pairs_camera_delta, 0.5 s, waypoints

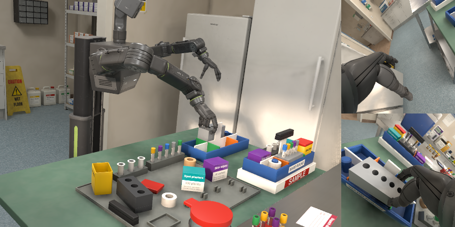R 157 70 1518, -3 94 33, 74 25 -63, 49, tips 11 5 104, 20 66 105, 6 66 105, -8 36 47, -18 35 42. L 222 -200 2015, -9 96 26, -95 -16 27, 81, tips 13 10 103, 18 -89 104, 3 -90 105, -11 -90 102, -24 -88 86. Base. Camera 552, 9 -96 -27

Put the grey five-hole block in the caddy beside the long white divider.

R: position x=+0 y=+12 z=+4 rotation rx=-0.9 ry=-0.3 rz=+0.6 grip=-15 thumb thumb_x=+4 thumb_y=+40 thumb_z=-10 index index_x=-2 index_y=-18 index_z=-4 middle middle_x=-1 middle_y=-18 middle_z=-5 ring ring_x=+0 ring_y=-1 ring_z=+0 little little_x=+0 little_y=+0 little_z=+0 | L: position x=+0 y=+0 z=+0 | base forward=+0 left=+0 turn_left=+0.0
